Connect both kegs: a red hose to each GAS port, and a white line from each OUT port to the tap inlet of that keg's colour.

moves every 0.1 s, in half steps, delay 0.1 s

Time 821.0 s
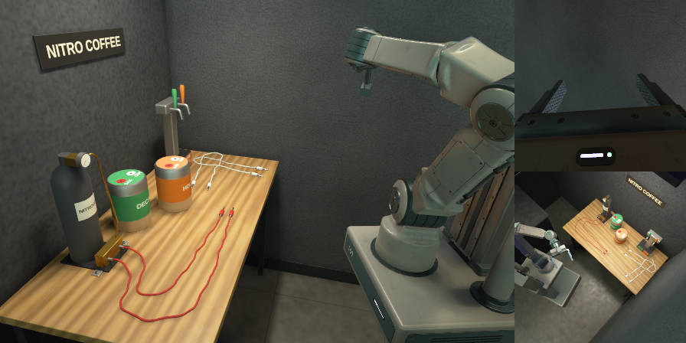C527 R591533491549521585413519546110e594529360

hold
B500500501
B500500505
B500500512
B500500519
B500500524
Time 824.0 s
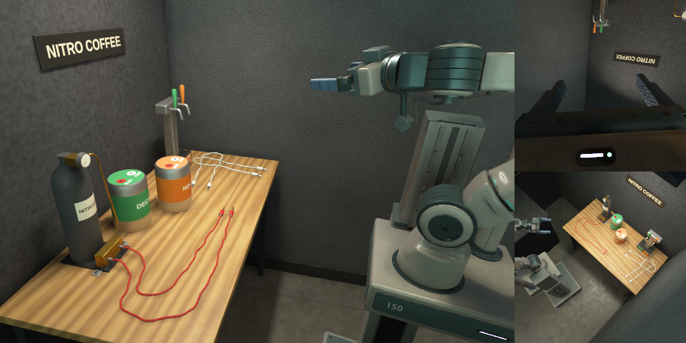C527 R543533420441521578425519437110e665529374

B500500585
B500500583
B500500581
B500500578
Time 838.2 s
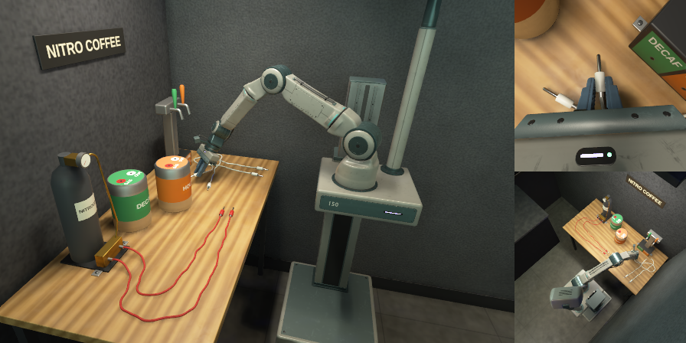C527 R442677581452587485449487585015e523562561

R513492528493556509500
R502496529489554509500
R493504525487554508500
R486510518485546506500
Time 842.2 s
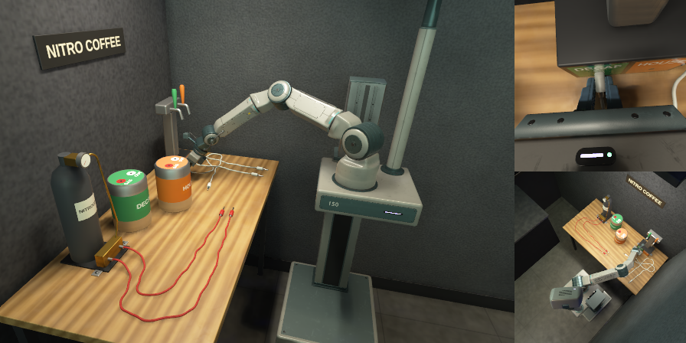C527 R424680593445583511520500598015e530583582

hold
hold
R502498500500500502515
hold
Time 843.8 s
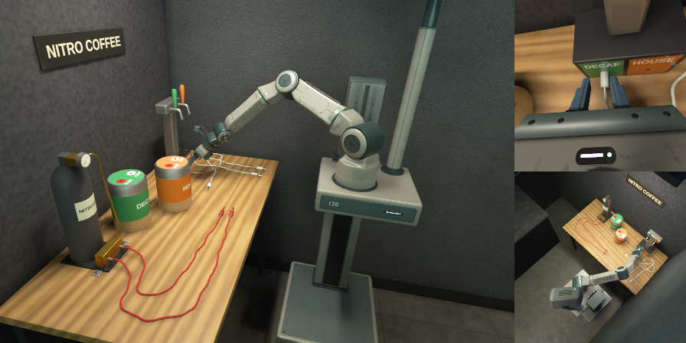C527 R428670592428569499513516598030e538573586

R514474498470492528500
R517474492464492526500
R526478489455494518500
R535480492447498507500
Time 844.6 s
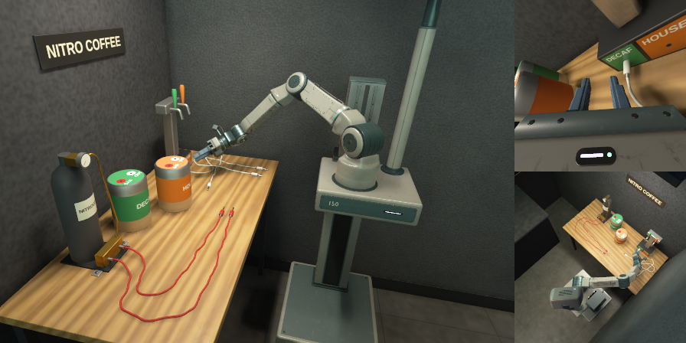C527 R438661589417543464506570572030e549575595

R525498491463512457500
R523500491465514455500
R521500493468516454500
R521500491468516452500
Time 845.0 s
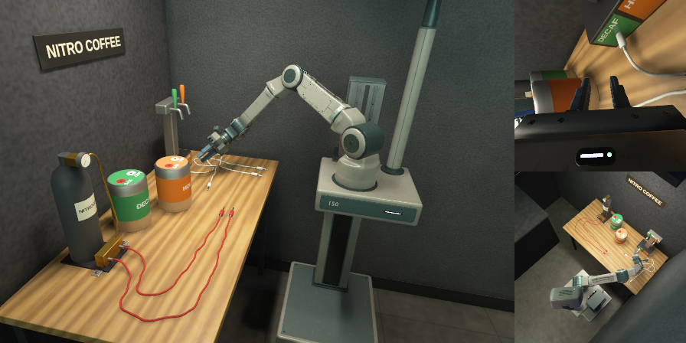C527 R445661587431557456538581545030e541564584

R522502489470516452500
R522504489472518452500
R520506488474518450500
R518506486474518450500
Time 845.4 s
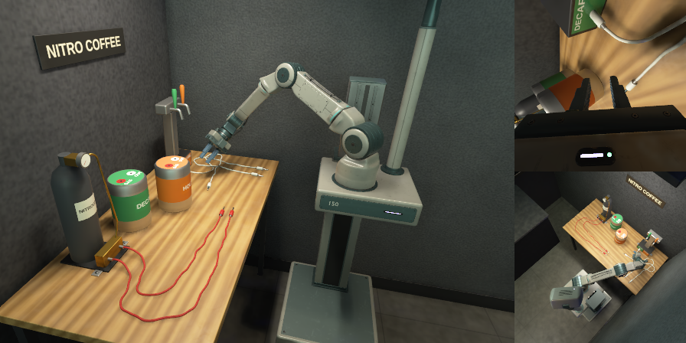C527 R449661585445568451566571525030e536562578

R518510486474518448500
R516510486476518449500
R514512486478516449500
R514514486483514447500
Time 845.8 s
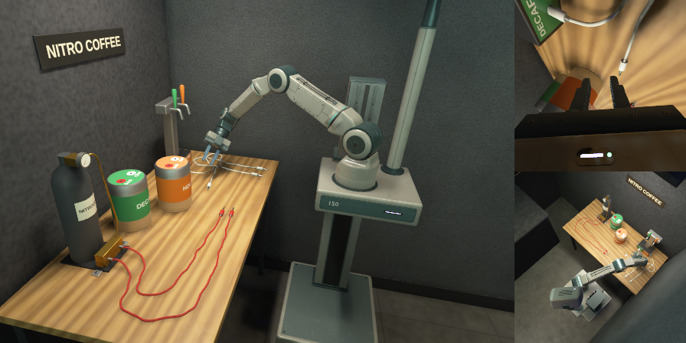C527 R452662583465575444590544504030e528566572

R514516488484510448500
R512518487488506454500
R509520489494502467500
R505516489498498482500
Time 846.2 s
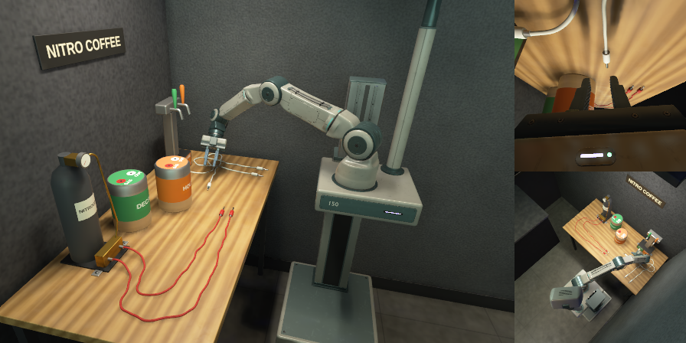C527 R455666580489577437599509493030e521577569

R503508494499498492500
hold
hold
hold
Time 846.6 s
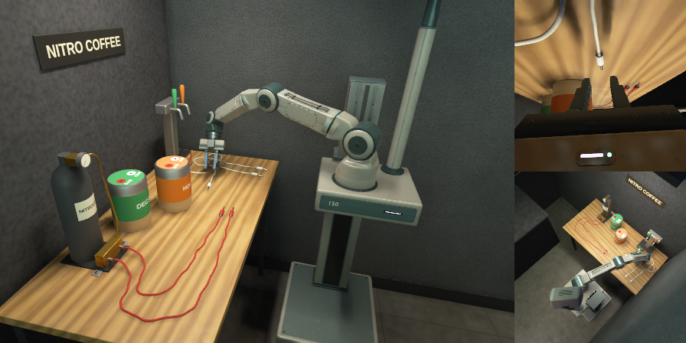C527 R456668579496577436600500494030e519582568

R500526488500498500500
R499554478500496500500
R500566470500496500500
R500560472500496502500
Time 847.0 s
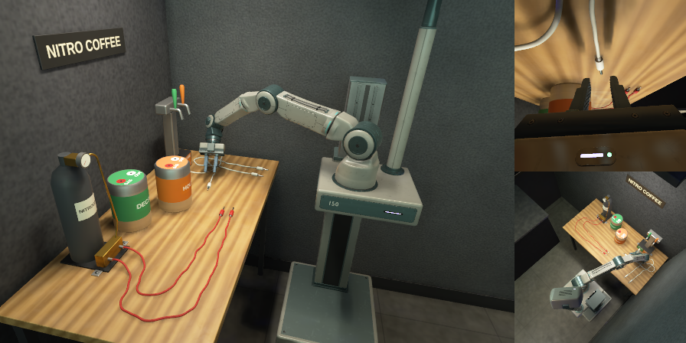C527 R456673576497577436600500495030e518585567

R501546478
R500532486500500500500
R499514492
hold
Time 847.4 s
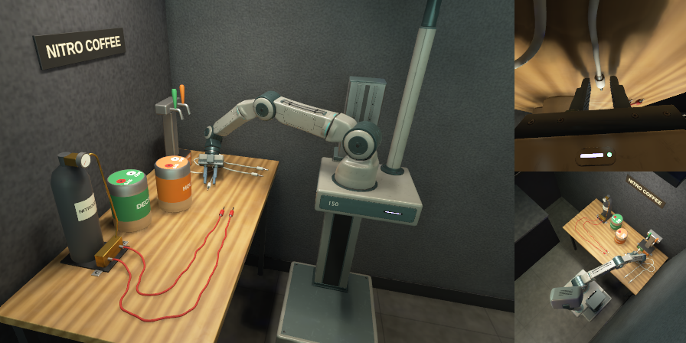C527 R456684571498577436600500497030e516590566

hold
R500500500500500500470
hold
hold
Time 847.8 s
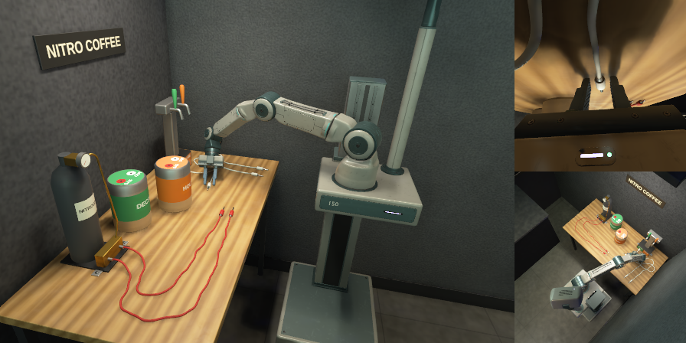C527 R456684571498577436600500497028e516590566

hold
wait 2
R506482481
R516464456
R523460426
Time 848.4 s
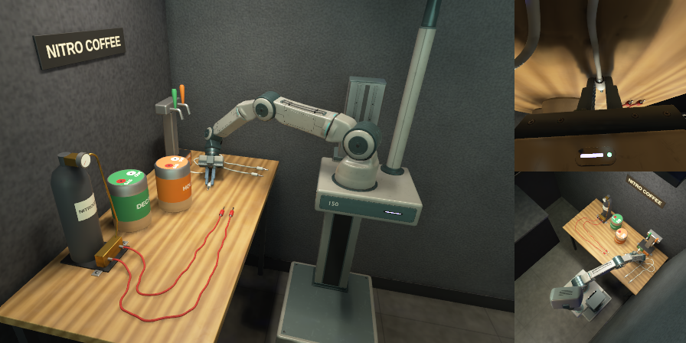C527 R456683570498576436600500497014e516588565

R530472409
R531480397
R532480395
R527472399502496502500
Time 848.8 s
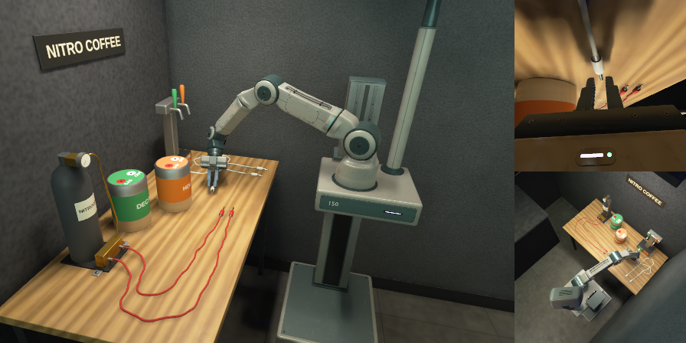C527 R462677552498577436600500497008e517570556

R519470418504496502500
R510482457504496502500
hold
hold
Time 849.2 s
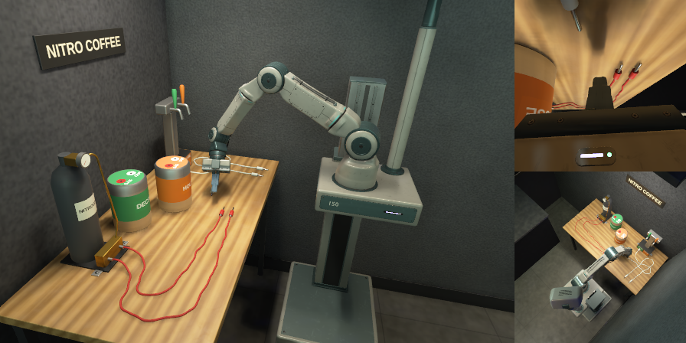C527 R466672535498578438600502499000e519559547

R495492522500502500530
R492484543
R487478571498504498500
R481478586498504498500
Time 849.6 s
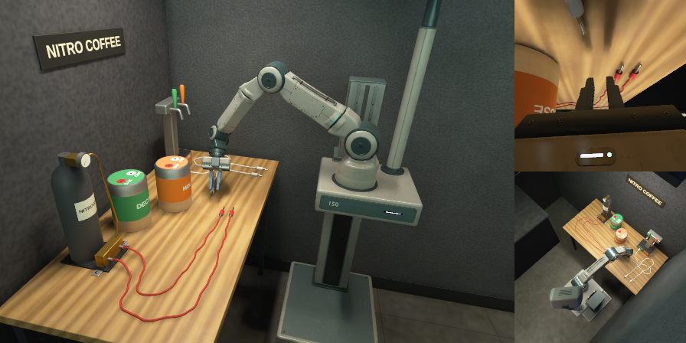C527 R465670540497578438600502498030e519559549

R480482594498506498500
R480488596498506500500
R483494589498504500500
R484498579498504500500
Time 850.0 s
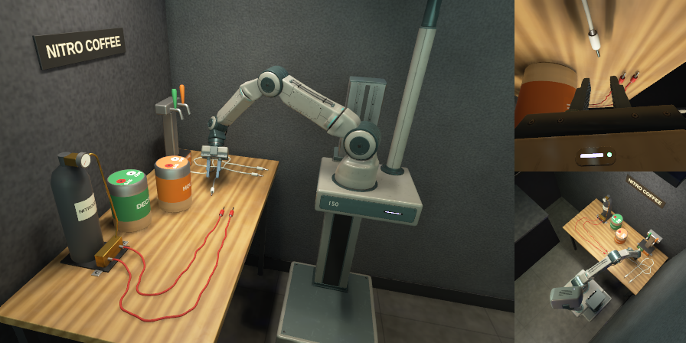C527 R461666559496577437600501494030e520565557

R486502561
R490504545500502500500
R495502524500502500500
hold
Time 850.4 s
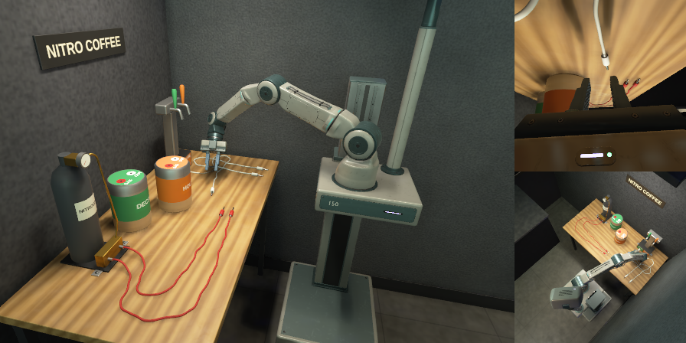C527 R458666573495577436600500493030e520574564

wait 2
R500500500
hold
R503510490500498500500
R507526475500492500500
